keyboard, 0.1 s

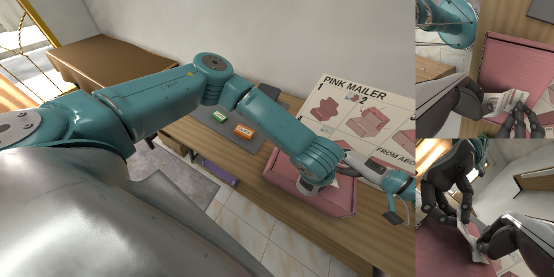R 396 437 215, -31 84 45, -48 -55 69, 0, tips 14 41 122, 21 49 125, 4 49 125. L 354 420 148, 89 39 24, 27 -87 42, 0, tips 17 -39 123, 21 -48 124, 5 -52 125. Base. Head 40 54. Camera 538, 0 81 58, 100 0 0

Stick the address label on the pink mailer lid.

R> f1 thumb 1 13 -8 index -1 -8 -6 middle 1 -4 -3 L> thumb -2 3 2 index 1 -4 3
